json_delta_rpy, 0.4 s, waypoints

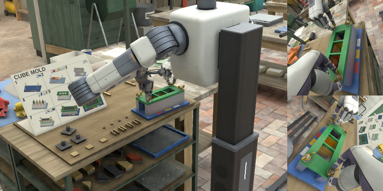R 438 -202 118, -1 0 -100, 7 100 0, 10, tips 16 29 125, 15 64 126, 6 44 74, -10 40 66, -22 39 59. L 373 19 118, -1 1 -100, -53 84 1, 11, tips 15 -29 124, 15 -65 126, 6 -44 74, -10 -40 66, -22 -39 60. Base. Camera -837 1093 861, 69 -59 -41, -67 -75 -4

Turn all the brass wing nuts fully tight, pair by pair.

{"right": {"position": {"x": -0.9, "y": -0.3, "z": 0.3}, "rotation": {"roll": 0.3, "pitch": -0.2, "yaw": -34.2}, "grip": 0.00, "thumb": {"thumb_x": 3.0, "thumb_y": 32.4, "thumb_z": -13.4}, "index": {"index_x": 5.6, "index_y": -31.3, "index_z": -14.0}, "middle": {"middle_x": 0.0, "middle_y": 0.1, "middle_z": -4.2}, "ring": {"ring_x": 0.0, "ring_y": 0.0, "ring_z": -4.1}, "little": {"little_x": 0.5, "little_y": 0.0, "little_z": -3.5}}, "left": {"position": {"x": 1.4, "y": 0.4, "z": 0.5}, "rotation": {"roll": -0.4, "pitch": -0.4, "yaw": -34.2}, "grip": 0.00, "thumb": {"thumb_x": 3.1, "thumb_y": -25.3, "thumb_z": -8.2}, "index": {"index_x": 4.9, "index_y": 26.6, "index_z": -10.0}, "middle": {"middle_x": 0.1, "middle_y": 0.1, "middle_z": -3.3}, "ring": {"ring_x": 0.0, "ring_y": 0.2, "ring_z": -3.5}, "little": {"little_x": 0.8, "little_y": -0.7, "little_z": -3.8}}, "base": {"forward": 0.1, "left": -0.2, "turn_left": 0.0}}
